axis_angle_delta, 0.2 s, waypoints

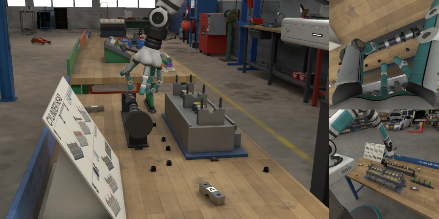R 649 -165 176, 27 -5 -96, -94 -24 -26, 52, tips 0 -34 147, 113 -37 129, 20 27 147, -20 28 146, -113 -37 129. Base. Camera 789 1182 466, -16 -95 -26, -99 17 1

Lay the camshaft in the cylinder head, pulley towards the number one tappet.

position: 1.9 -1.3 -3.2; rotation: 0.25 -0.18 -0.95 14.6; gripper: 5.1; thumb: 0.0 0.0 0.0; index: 0.0 0.0 0.0; middle: 0.0 0.0 0.0; ring: -0.1 0.1 0.0; little: 0.0 0.0 0.0
